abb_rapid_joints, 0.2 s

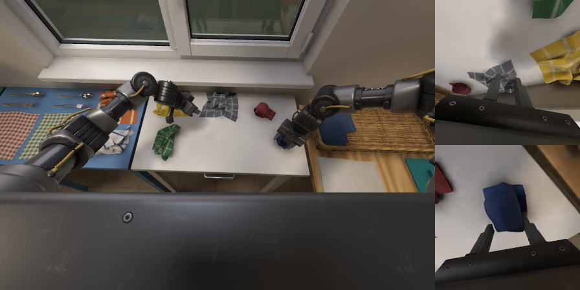R joints 76 40 -120 97 -45 -15 0, 467 -291 835, 7 9 -99, -60 -79 -12, 60. L joints 45 21 -52 77 -59 -36 63, 611 103 883, 34 -36 -87, 73 69 0, 28. Torso joints 865. Base. Head 0 64. Camera 112 0 1539, 43 0 -90, 0 -100 0
T_ROB_R: MoveAbsJ [75.9,40.2,-119.8,97.1,-45.3,-15.1,0.4], vmax, fine, tool0;
T_ROB_R: g_MoveTo 60.5;
T_ROB_L: MoveAbsJ [45.2,21.1,-51.9,77.0,-58.6,-36.0,62.6], vmax, fine, tool0;
T_ROB_L: g_MoveTo 28.1;
Set_torso [865.2];
Set_base [0.0,0.0,0.0];
Set_head [0.1,64.2];

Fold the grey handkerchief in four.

T_ROB_R: MoveAbsJ [77.4,40.9,-119.7,99.1,-46.3,-14.9,2.7], vmax, fine, tool0;
T_ROB_R: g_MoveTo 85.0;
